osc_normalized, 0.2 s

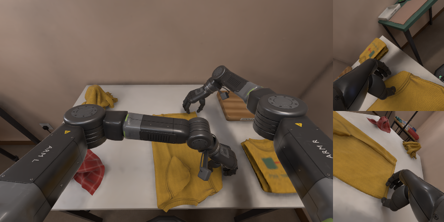R 624 -141 816, 0 0 -100, -6 100 0, 35, tips 15 21 124, 21 71 125, 4 72 125, -13 73 121, -28 74 109. L 315 -192 820, 0 0 -100, 15 99 0, 36, tips 15 -21 124, 21 -73 125, 4 -73 125, -13 -74 122, -27 -75 110. Base. Head 0 42. Camera 113 -1 1347, 69 0 -72, 0 -100 0

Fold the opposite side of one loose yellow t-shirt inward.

[-0.009, 0.014, -0.046, 0.004, 0.005, -0.012, 0.26, 0.000, 0.000, 0.000, 0.000, 0.000, 0.000, 0.000, 0.000, 0.000, 0.000, 0.000, 0.000, 0.000, 0.000, 0.000, 0.000, -0.004, -0.044, 0.000, 0.000, 0.000, 0.25, 0.000, 0.000, 0.000, 0.000, 0.000, 0.000, 0.000, 0.000, 0.000, 0.000, 0.000, 0.000, 0.000, 0.000, 0.000, 0.000, 0.000, 0.000, 0.000, 0.000]
